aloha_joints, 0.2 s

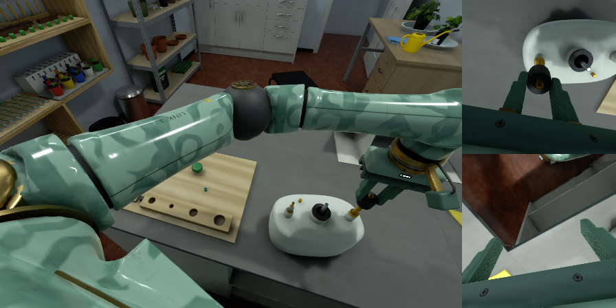R joints 87 78 -90 144 -132 104 -146, 305 -290 189, 0 0 -100, 0 100 0, 110. L joints 90 -5 -82 66 118 -117 127, 500 -76 217, 0 1 -100, -29 96 0, 31. Torso joints 312. Base. Head 35 47. Camera 142 45 597, 56 39 -74, 57 -82 0
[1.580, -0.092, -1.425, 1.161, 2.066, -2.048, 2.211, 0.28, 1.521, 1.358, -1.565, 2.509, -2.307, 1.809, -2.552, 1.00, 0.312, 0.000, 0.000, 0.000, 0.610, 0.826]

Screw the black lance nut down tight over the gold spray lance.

[1.543, -0.095, -1.434, 1.152, 2.018, -2.015, 2.187, 0.00, 1.521, 1.358, -1.565, 2.509, -2.307, 1.809, -2.552, 1.00, 0.312, 0.000, 0.000, 0.000, 0.610, 0.825]
